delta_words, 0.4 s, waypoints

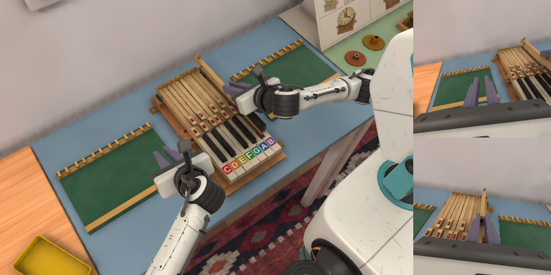R 69 882 718, -46 59 66, 82 0 57, 13. L -110 842 471, -42 60 68, 85 0 52, 17. Base. Camera 1870, 0 85 53, 100 0 0

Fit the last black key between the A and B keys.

R down 4 close 13 L right 0 B500500500
